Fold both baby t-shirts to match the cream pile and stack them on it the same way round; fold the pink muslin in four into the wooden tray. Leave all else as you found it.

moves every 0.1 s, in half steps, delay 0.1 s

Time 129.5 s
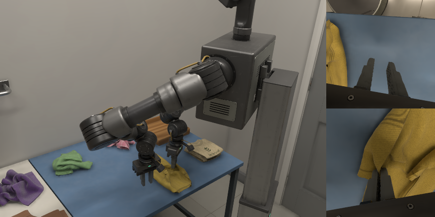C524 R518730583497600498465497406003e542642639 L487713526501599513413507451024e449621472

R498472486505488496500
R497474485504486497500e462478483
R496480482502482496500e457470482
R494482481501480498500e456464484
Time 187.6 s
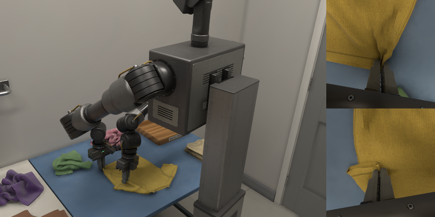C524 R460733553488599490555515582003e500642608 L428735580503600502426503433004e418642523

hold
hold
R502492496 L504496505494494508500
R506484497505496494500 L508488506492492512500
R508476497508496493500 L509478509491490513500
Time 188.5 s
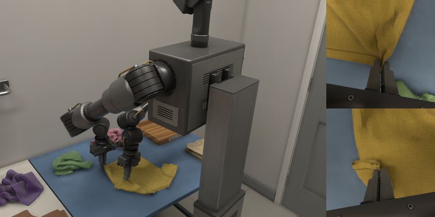C524 R463728553488599489559515580003e500641612 L430729581498600500425498434004e417639526

hold
L503502506488486510500
L503502506
hold
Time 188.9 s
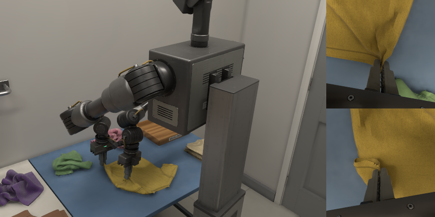C524 R463727553489599490559515579003e500641611 L430728581497600499425497434004e417638527

hold
hold
hold
R504494493511500492500 L505500507489484508500
R511488497511510492500 Le520490544
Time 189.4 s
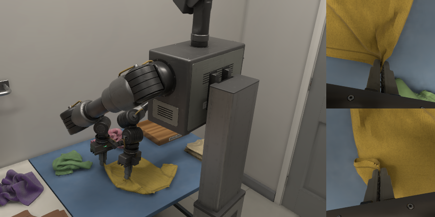C524 R463727553489599490559515579003e500641611 L430728581497600499425497434004e417638527

R518486500511520492500 L505500507489484508500
R521484504510524494500 L503500506e516486540
R524486506505528494500e493494496 L503498504492490507500
R526486511501530498500e495488513 L503494504492494507500
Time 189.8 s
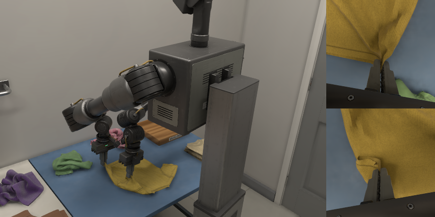C524 R466724554491599495572510569002e500641610 L431728582495600495430493429004e419636533

R529490513497532501500e500488527 L504494505492498507500
R532488512496532503500e503488529 L506492510491500509500e520486540
R535490511495532502500e503488529 L508494511489500512500e525482547
R533490510494530503500e505488530 L509492509488498514500e532482552
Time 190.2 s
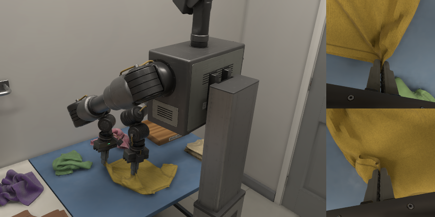C524 R472722556489599495585512551002e500639616 L432727583490599489432485428004e423634540

R531492509494526503500e509494527 L511494510488498514500e537486551
R529490506495524504500e507494522 L509492509489500512500e539486547
R523494507496520503500e502492517 L507494508490500511500e536488539
R518494505497516501500e500490513 L503494506494500508500e527488530
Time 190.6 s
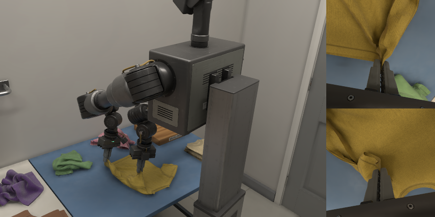C524 R478720558486599494592516535002e501637620 L434726585481596481434473430004e430631549

Re500494509 L501498503495500504500
hold
hold
hold
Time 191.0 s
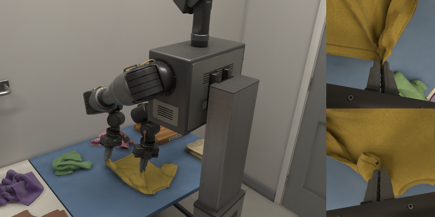C524 R480720558485599494594516530002e501636621 L434725586478595479435469430004e432630551

hold
hold
hold
R502500501499502502500
R512504504496510503500 L502500501
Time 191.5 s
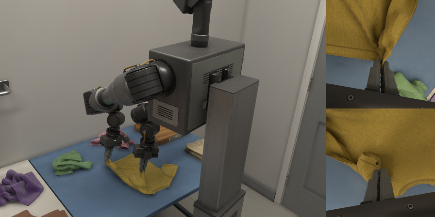C524 R480720558485599494594516530002e501637621 L434725586478595479435470430004e432630551

R521508507494518503500 L504502502499500502500
R532512508491524504500 L504502505498502504500e511494513
R537514510489528503500 L504504505497502505500
R537514510488528505500 L505504507496502507500
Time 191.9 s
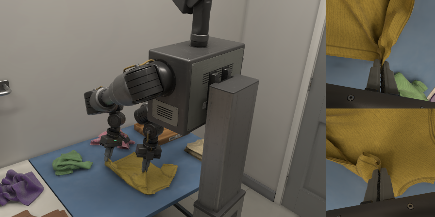C524 R484722559482598491597520517002e508641626 L434726586477595478435468431004e434630553

R535514511488528505500 L508508506495500509500
R531516509488524505500 L507510508492502512500
R528518508488520505500 L509512509488502514500
R526520507487516507500 L511514510487502516500
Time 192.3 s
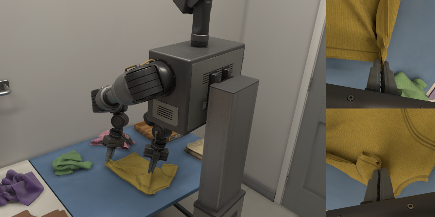C524 R491725561477596487597523497002e520647633 L435728588471592474437461433004e445631559

R524520506487514507500e560518533 L511510510490502515500
R520516506490512506500 L508504506494502511500
R514510503493510505500
R509506500
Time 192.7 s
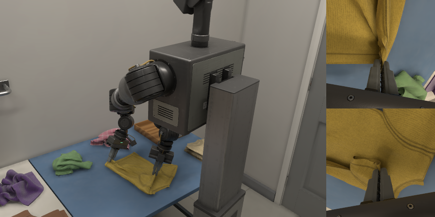C524 R496728563471594483595527486002e530650639 L437729589463588469440452436004e457633563

R501502498497502501500
hold
R499500502
hold
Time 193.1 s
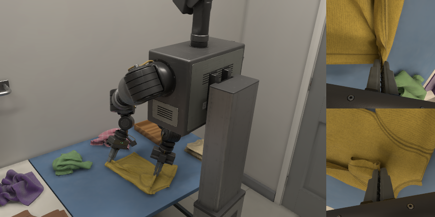C524 R496729562470594482595527484002e531650639 L437729589463588469440452436004e457633563

L500500500
hold
hold
hold
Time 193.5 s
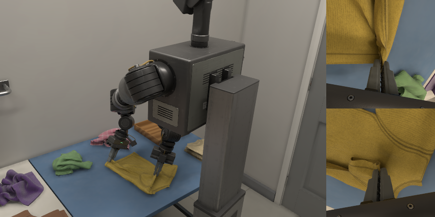C524 R496729563470594482595527484002e531650639 L437729589463588469440452436004e457633563

hold
hold
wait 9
Le497510492
Le493516487
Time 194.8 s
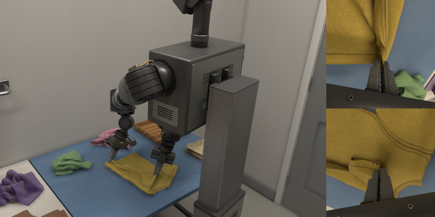C524 R496729563470594482595527484002e531650639 L437729589463588469440452436004e457633563

Le489518486
Le488516485
R500500500 Le489516483
Le490520481
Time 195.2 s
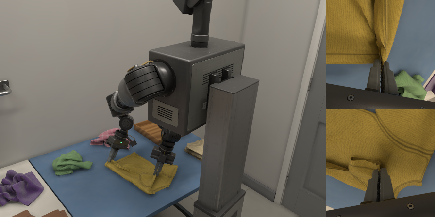C524 R496729563470594482595527484002e531650639 L437729589463588469440452436004e454637560

Le490522479
Le490524477
L500500500500500500500e492526476
Le494530472
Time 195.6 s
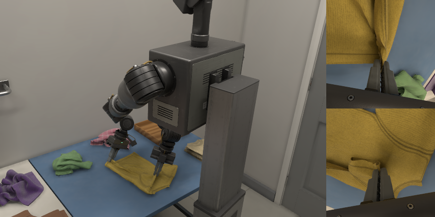C524 R496729563470594482595527484002e532650639 L437729589463588469440452436004e453641555

Le497532471
Le500534469
Le504538466
Le508538463
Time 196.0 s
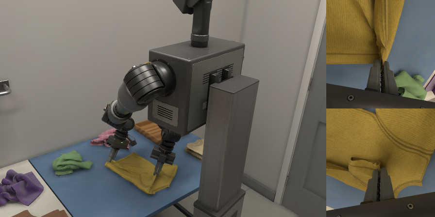C524 R496729563470594482595527484002e532650639 L437729589463588469440452436004e453648549

Le509538464
R498504499 L501504503501500498500
R496508495502502501500 L504508505504500497500
R494510495 L506508510
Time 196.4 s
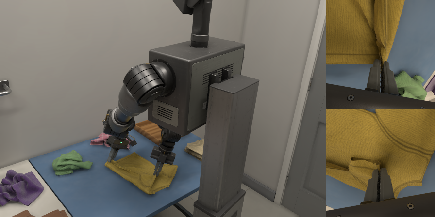C524 R496729563470594482595527484002e531650639 L437730589464588469439453436004e453653545

R494510495502500501512 L507508508504500497510
R496508498 L503504506
hold
hold
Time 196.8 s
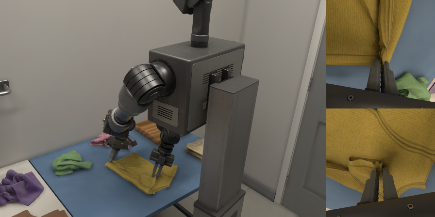C524 R495731562470594483595528485014e531651638 L438731591465589471439455435014e453653545

hold
hold
L502500501501500498500
R500498500 Le497492505
Le494480520
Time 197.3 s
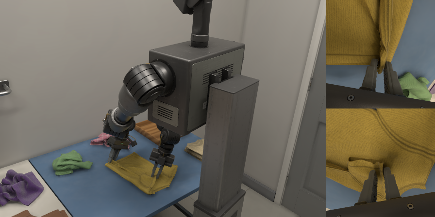C524 R495731562470594483595528484014e531651638 L438731591466589471438456435014e453652545

Le493468530
Le494466533
Le497466532
Le501468530
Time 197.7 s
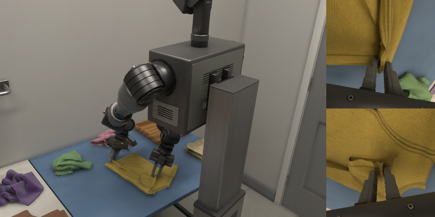C524 R495731562470594483595528484014e531651638 L438731591466589471438456435014e452646551

Le503468529
R500500500500500500512 L500498500500500500512e506472528
R503500499 Le504482518
L502498501501500498500
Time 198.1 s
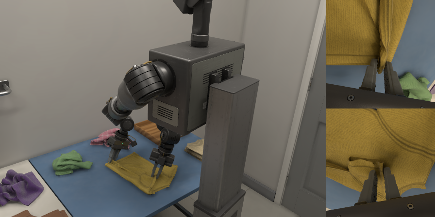C524 R495731562470594483595528485026e531651638 L438731591465589472438455435026e453641556

R504496500501498498500 L505496503503500495500
R508494502503496499500 L508494506506500492500
R512488504504494497500 L512490511508500488500
R519484507505490498500 L517486515511500488500
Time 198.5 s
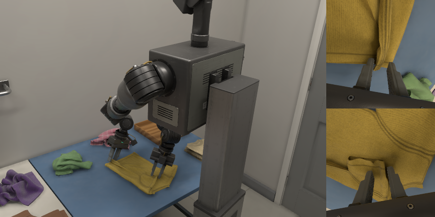C524 R497730562471594483595527487026e531650638 L440730592470592475436461434026e450641555

R520480510508488497500 L519484521515500485500e471492492
R520480513508486497500 L520482522515500483500e461476498
R519478515508484497500 L519480519515500481500e453470496
R520478517509484496500 L522478518515500479500e451484481
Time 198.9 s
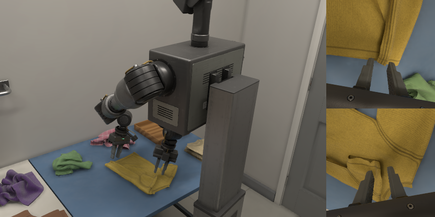C524 R501726565474595485597526498026e528648639 L444726596480597485433475430026e443638553

R522476518510482494500 L522476518517500475500e448494471
R523474521511480492500 L523472521521500473500e446494465
R525474522511478492500 L523470521523500473500e444490464
R523474521510478494500 L523470521522500475500e450490465
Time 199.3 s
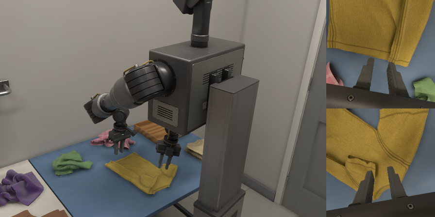C524 R505720569480597489597522513026e522643639 L448721600498600498430497429026e432636547

R521478520510482494500 L520474517518500478500e460494468
R517482515507486495500e461468493 L517478515515500481500
R511490510505492496500e471474496 L511488510509500487500
hold
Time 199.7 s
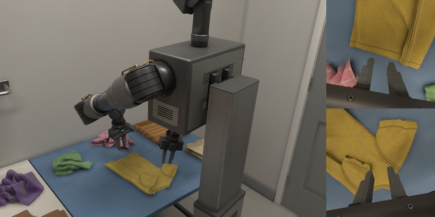C524 R509717572484598492596518523026e515637639 L452717603510599508431513429026e426636542

hold
L500500500
hold
R501500503500496500506 L504500502500500500504
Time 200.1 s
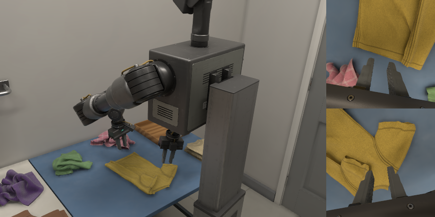C524 R509717572484598492596517524026e515637639 L452717604511599509431514429026e426636542

R507506513504486497500 L511506510499500502500
R517512524506478497500 L522512518498500504500
R526516533507470495500 L533516528498500504500
R530518538505466494500 L538518531498500504500
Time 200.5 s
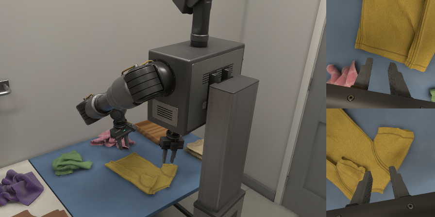C524 R512719576487599494592514537032e518637642 L455719607510599508431512429030e431636546

R529522540506462492500 L540522532497500505500
R528524537506464492500 L535522529497500505500
R524524533506468492500 L529522526497500505500
R517522524505474494500 L520522517495500504500
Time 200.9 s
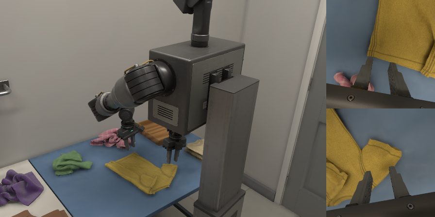C524 R517723584494600495580507559032e524636647 L463723613506600506430508429030e441636554

R511524517505480496500 L516524513495500504500
R510526512505484496500 L512526508495500506500
R509528509505488496500 L508528506496500507500
R505528507505490496500 L509526505496500507500
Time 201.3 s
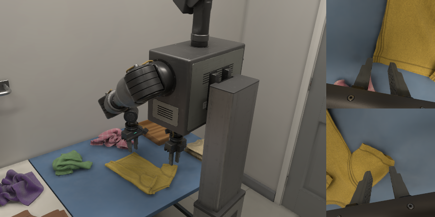C524 R519729587498600498573503569032e525638647 L465728615503600502430503429030e450635559

R503524506504492497500 L505524503497500505500
R503516504503494499500 L504518502498500504500
R501508503 L502510501499500502500
L502502501
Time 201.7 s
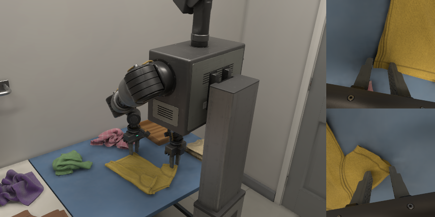C524 R520732588499600500570500572032e526639646 L466732615500600500430500429030e456636561

R500500500
hold
hold
R500502500 L500502500
R500504500 L500504500
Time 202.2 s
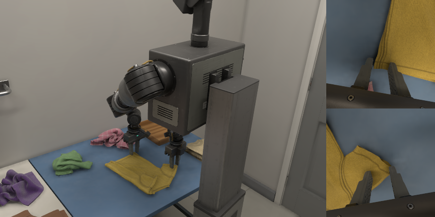C524 R520732588499600500570500572032e526639646 L466732615500600500430500429030e456636561

R500504500 L500506500
R501504498 L500504500
R501506498 L500504500
R500506500 L500506500
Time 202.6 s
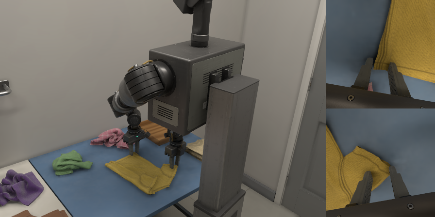C524 R520733588499600500570500572032e527640646 L466733615500600500430500429030e457636561

R500504500 L500506500
R500504500 L500506500
R500504500 L500506500
R500506500500500500495 L501506498500500500497
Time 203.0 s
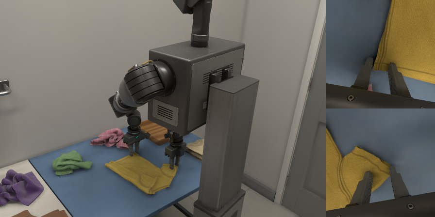C524 R520734588499600500570500572032e527641646 L466734615500600500430500429030e459636562

R499506497 L501506498
R497506496500500500490 L499506497
L497506496500500500495
R496504498500500500497 L497506496500500500490
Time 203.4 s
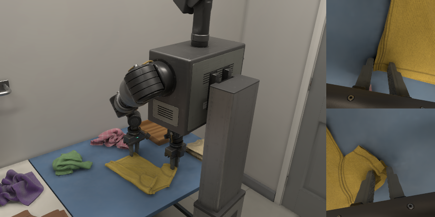C524 R520735587499600500570500572023e527641645 L466735615499600500430500429022e459636562

R495504497 L497506496
R495504497498500499496 L497506496501500498497
R495504497 L496504495
R495504497500500500496 L496506495498500499497
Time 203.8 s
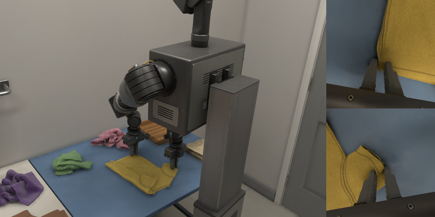C524 R519735587500600500570501572016e527641645 L466735615499600501430500429014e457637561

R494504495 L494506495
R496504495500500500496 L494504495500500500497
R495504497 L494504495
R495504497501500498495 L495506493501500498495
